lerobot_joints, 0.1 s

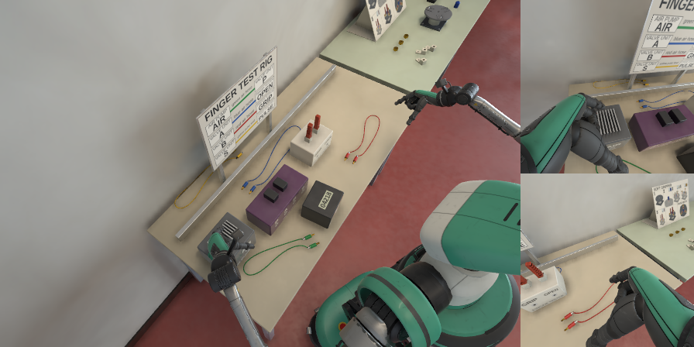R joints 46 82 -26 101 -90 58 -125, 553 -372 246, 17 60 -78, 90 -42 -13, 72, tips 15 -12 123, 16 105 124, 6 44 74, -10 40 67, -22 39 60. L joints -20 68 53 110 -89 73 -136, 454 432 258, 17 -61 -77, -90 -42 13, 72, tips 15 12 123, 16 -105 124, 6 -44 74, -10 -40 66, -22 -39 60. Torso joints 233. Base. Camera 91 515 1185, 47 -25 -85, -52 -85 -5
{"right_j1.pos": 46.0, "right_j2.pos": 82.1, "right_j3.pos": -25.6, "right_j4.pos": 101.0, "right_j5.pos": -90.4, "right_j6.pos": 57.9, "right_j7.pos": -125.5, "right_grip.pos": 75, "right_thumb_x.pos": 15.1, "right_thumb_y.pos": -12.3, "right_thumb_z.pos": 123.0, "right_index_x.pos": 15.6, "right_index_y.pos": 105.5, "right_index_z.pos": 123.8, "right_middle_x.pos": 5.9, "right_middle_y.pos": 43.6, "right_middle_z.pos": 74.3, "right_ring_x.pos": -10.2, "right_ring_y.pos": 40.4, "right_ring_z.pos": 66.6, "right_little_x.pos": -21.6, "right_little_y.pos": 39.1, "right_little_z.pos": 59.8, "left_j1.pos": -20.4, "left_j2.pos": 68.5, "left_j3.pos": 53.1, "left_j4.pos": 109.9, "left_j5.pos": -89.2, "left_j6.pos": 72.7, "left_j7.pos": -135.6, "left_grip.pos": 75, "left_thumb_x.pos": 15.1, "left_thumb_y.pos": 12.3, "left_thumb_z.pos": 123.0, "left_index_x.pos": 15.6, "left_index_y.pos": -105.5, "left_index_z.pos": 123.8, "left_middle_x.pos": 5.9, "left_middle_y.pos": -43.7, "left_middle_z.pos": 74.3, "left_ring_x.pos": -10.0, "left_ring_y.pos": -39.8, "left_ring_z.pos": 66.0, "left_little_x.pos": -21.6, "left_little_y.pos": -39.2, "left_little_z.pos": 59.9, "t1.pos": 233.4, "forward.pos": 0.0, "left.pos": 0.0, "turn_left.pos": 0.0}

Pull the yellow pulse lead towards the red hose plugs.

{"right_j1.pos": 46.0, "right_j2.pos": 82.1, "right_j3.pos": -25.6, "right_j4.pos": 101.0, "right_j5.pos": -90.4, "right_j6.pos": 57.9, "right_j7.pos": -125.4, "right_grip.pos": 75, "right_thumb_x.pos": 14.9, "right_thumb_y.pos": -12.0, "right_thumb_z.pos": 123.1, "right_index_x.pos": 15.8, "right_index_y.pos": 105.6, "right_index_z.pos": 124.2, "right_middle_x.pos": 5.9, "right_middle_y.pos": 43.6, "right_middle_z.pos": 74.2, "right_ring_x.pos": -10.2, "right_ring_y.pos": 40.4, "right_ring_z.pos": 66.4, "right_little_x.pos": -20.8, "right_little_y.pos": 38.7, "right_little_z.pos": 59.4, "left_j1.pos": -20.5, "left_j2.pos": 68.5, "left_j3.pos": 53.0, "left_j4.pos": 109.5, "left_j5.pos": -89.5, "left_j6.pos": 72.6, "left_j7.pos": -136.0, "left_grip.pos": 74, "left_thumb_x.pos": 15.1, "left_thumb_y.pos": 9.6, "left_thumb_z.pos": 123.5, "left_index_x.pos": 15.5, "left_index_y.pos": -103.0, "left_index_z.pos": 124.4, "left_middle_x.pos": 5.9, "left_middle_y.pos": -43.7, "left_middle_z.pos": 74.2, "left_ring_x.pos": -10.0, "left_ring_y.pos": -39.8, "left_ring_z.pos": 65.9, "left_little_x.pos": -21.5, "left_little_y.pos": -39.2, "left_little_z.pos": 59.8, "t1.pos": 233.4, "forward.pos": 0.0, "left.pos": 0.0, "turn_left.pos": 0.0}
